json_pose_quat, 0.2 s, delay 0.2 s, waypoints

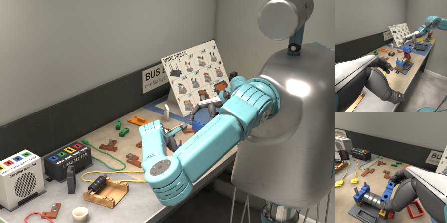R 435 -130 139, 0 52 -85, 100 -1 0, 54, tips 14 11 124, 24 80 126, 7 81 125. L 329 165 191, -29 -49 -82, -86 51 0, 72, tips 15 -3 124, 24 -90 125, 7 -90 125. Base. Camera -460 1243 1002, 55 -71 -44, -79 -61 1
{"right": {"position": [0.435, -0.130, 0.139], "rotation": [0.191, -0.683, -0.679, -0.192], "gripper": 0.054, "thumb": [0.014, 0.011, 0.124], "index": [0.024, 0.080, 0.126], "middle": [0.007, 0.081, 0.125]}, "left": {"position": [0.329, 0.165, 0.191], "rotation": [0.259, 0.473, -0.829, 0.150], "gripper": 0.072, "thumb": [0.015, -0.003, 0.124], "index": [0.024, -0.090, 0.125], "middle": [0.007, -0.090, 0.125]}, "base": [0.000, 0.000, 0.000]}

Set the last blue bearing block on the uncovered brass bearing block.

{"right": {"position": [0.435, -0.130, 0.129], "gripper": 0.040, "thumb": [0.017, 0.039, 0.119], "index": [0.023, 0.066, 0.124], "middle": [0.007, 0.068, 0.122]}, "left": {"position": [0.330, 0.165, 0.192], "gripper": 0.074, "middle": [0.007, -0.091, 0.125]}, "base": [0.000, 0.000, 0.001]}
